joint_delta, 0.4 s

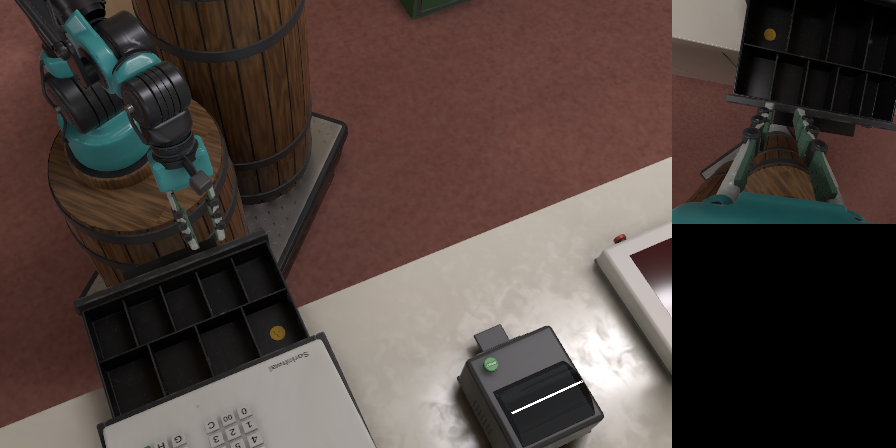R joints -63 -21 111 -8 69 -159, 421 304 129, 28 27 -92, 69 -72 0, 31. Camera 881 722 1226, -44 -18 -88, -37 93 -1

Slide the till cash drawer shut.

R497425523497511507500
